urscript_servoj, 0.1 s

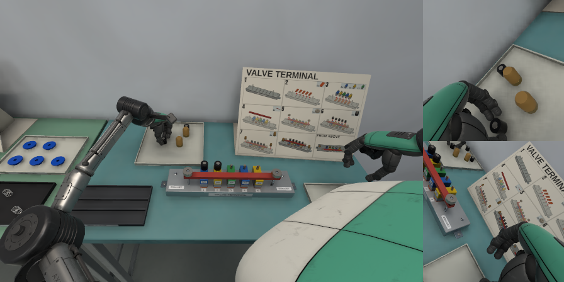R joints 97 80 -45 129 99 -84 21, 436 -225 159, 0 0 -100, 86 50 0, 37, tips 15 21 124, 23 73 125, 6 72 125, -10 40 66, -21 39 60. L joints 89 55 -58 82 73 -69 7, 676 311 25, 0 -1 -100, -96 27 0, 26, tips 15 -26 125, 24 -67 126, 7 -68 125, -10 -40 66, -22 -39 60. Torso joints 130. Base. Camera 121 160 535, 73 -3 -68, -1 -100 4
servoj([1.6876, 1.3972, -0.7841, 2.2520, 1.7223, -1.4593, 0.3675]) # right
rq_move(158) # right
set_thumb([0.015, 0.021, 0.124]) # right
set_index([0.023, 0.073, 0.125]) # right
set_middle([0.006, 0.072, 0.125]) # right
set_ring([-0.010, 0.040, 0.066]) # right
set_little([-0.021, 0.039, 0.060]) # right
servoj([1.5539, 0.9624, -1.0184, 1.4237, 1.2812, -1.1979, 0.1196]) # left
rq_move(185) # left
set_thumb([0.015, -0.026, 0.125]) # left
set_index([0.024, -0.067, 0.126]) # left
set_middle([0.007, -0.068, 0.125]) # left
set_ring([-0.010, -0.040, 0.066]) # left
set_little([-0.022, -0.039, 0.060]) # left
set_torso([0.130])
set_base([0.000, 0.000, 0.0000])

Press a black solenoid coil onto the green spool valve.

set_middle([0.006, 0.073, 0.125]) # right
set_ring([-0.010, 0.040, 0.065]) # right
rq_move(217) # left
set_thumb([0.016, -0.036, 0.123]) # left
set_index([0.023, -0.062, 0.125]) # left
set_middle([0.007, -0.064, 0.124]) # left
set_ring([-0.010, -0.040, 0.065]) # left
set_little([-0.021, -0.039, 0.059]) # left
set_base([0.000, 0.000, 0.0002])
